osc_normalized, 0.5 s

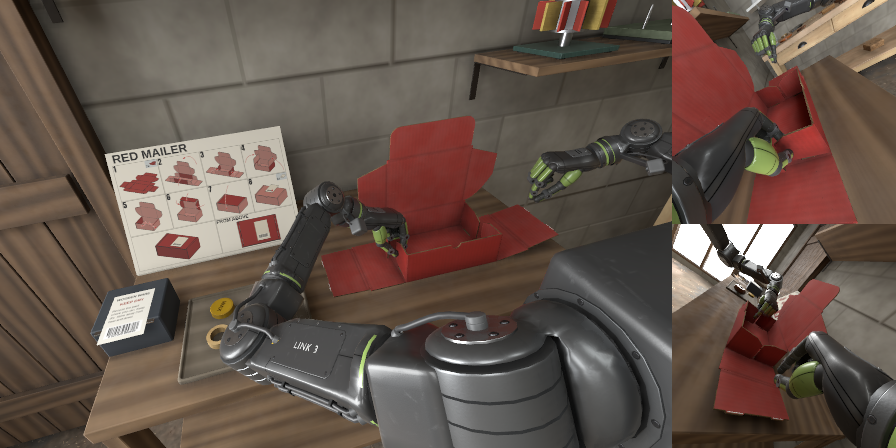R 472 -252 947, 15 45 -88, 24 85 47, 0, tips 15 39 124, 16 55 125, 6 43 74, -10 40 66, -21 39 59. L 473 98 882, -10 -27 -96, -16 95 -25, 0, tips 16 -41 122, 18 -53 124, 7 -45 62, -10 -43 56, -22 -42 50. Base. Camera -64 351 1379, 80 -17 -57, -26 -96 -8

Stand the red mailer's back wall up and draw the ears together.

[-0.008, -0.370, -0.313, 0.423, -0.103, -0.050, 1.00, 0.000, 0.061, -0.016, 0.010, -0.072, -0.021, 0.006, 0.000, -0.019, 0.000, 0.000, -0.010, -0.003, 0.001, -0.013, 0.004, 0.003, 0.019, 0.000, -0.075, 0.000, 1.00, 0.000, 0.000, 0.000, 0.000, 0.000, 0.000, 0.000, 0.000, 0.000, 0.000, 0.000, 0.000, 0.000, 0.000, 0.000, 0.000, 0.000, 0.000]
